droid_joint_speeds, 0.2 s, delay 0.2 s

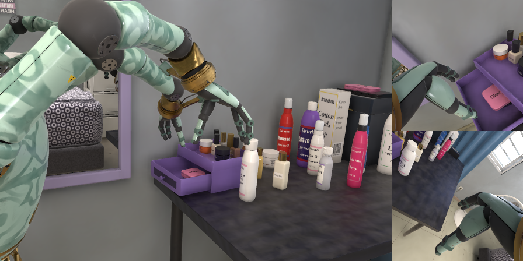R joints 141 5 54 80 113 60 -116, 467 -17 258, 0 0 -100, 100 0 0, 81, tips 13 -10 103, 18 89 104, 3 90 105. L joints 128 -16 -35 84 -5 -42 109, 463 352 153, 30 11 -95, 30 -95 -1, 73, tips 12 3 104, 18 -82 105, 3 -82 106. Torso joints 583. Camera 226 -683 450, 27 93 -25, 96 -27 5

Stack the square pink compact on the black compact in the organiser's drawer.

[0.01, 0.00, 0.00, 0.01, 0.00, 0.00, 0.01, 0.00, 0.000, 0.000, 0.000, 0.000, 0.000, 0.000, 0.000, 0.000, 0.000, 0.03, -0.01, 0.00, 0.04, 0.00, 0.02, -0.01, 0.10, 0.000, 0.000, 0.000, 0.000, 0.000, 0.000, 0.000, 0.000, 0.000, 0.000]
